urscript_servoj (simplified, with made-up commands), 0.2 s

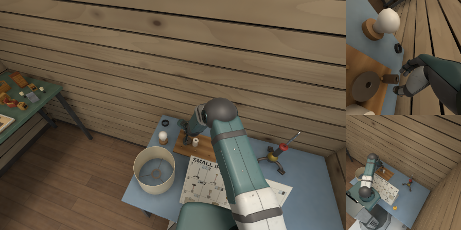R joints -30 68 91 -24 -42, 613 307 817, 42 -22 -88, 46 89 0, 42, tips 15 19 124, 24 75 126, 6 76 125. Torso joints 742. Base. Camera 12 197 1692, 60 20 -78, 32 -95 0
servoj([-0.5250, 1.1795, 1.5899, -0.4171, -0.7331])
rq_move(144)
set_thumb([0.015, 0.019, 0.124])
set_index([0.024, 0.075, 0.126])
set_middle([0.006, 0.076, 0.125])
set_torso([0.742])
set_base([0.000, 0.000, 0.0000])

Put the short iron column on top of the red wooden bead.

servoj([-0.5254, 1.2181, 1.5620, -0.4282, -0.7326])
rq_move(145)
set_index([0.024, 0.076, 0.125])
set_middle([0.006, 0.075, 0.125])
set_base([0.000, 0.000, 0.0001])
